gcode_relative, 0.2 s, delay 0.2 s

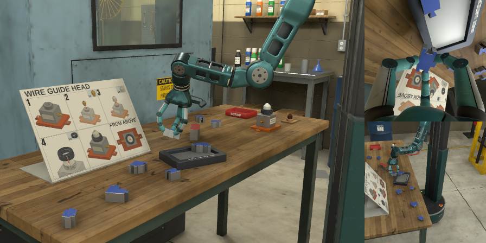R 519 -21 98, 21 21 -95, 15 96 24, 35, tips 0 -22 150, 24 14 152, -24 14 152. Base. Camera 275 1346 460, 14 -96 -23, -99 -15 2

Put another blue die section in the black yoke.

G91 G1 X-17.9 Y1.9 Z-6.2 A-5.0 B3.4 C11.3 S20.8
M100 (thumb) 0.0 -1.1 0.2
M100 (middle) 0.0 1.0 0.0
